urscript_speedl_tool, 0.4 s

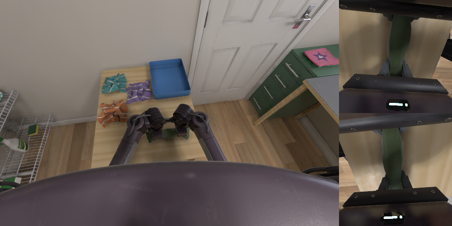R 50 712 277, -3 100 -1, -15 0 99, 29. L -58 713 262, 3 100 0, 15 0 -99, 29. Base. Camera 1509, 0 87 49, 100 0 0

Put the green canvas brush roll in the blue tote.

speedl(in_tool([0.000, 0.002, -0.010, -0.01, 0.00, -0.01]), a=5) # right
rq_move(191) # right
speedl(in_tool([0.001, -0.001, -0.010, 0.02, 0.00, -0.02]), a=5) # left
rq_move(191) # left
set_base([0.000, 0.000, 0.000])
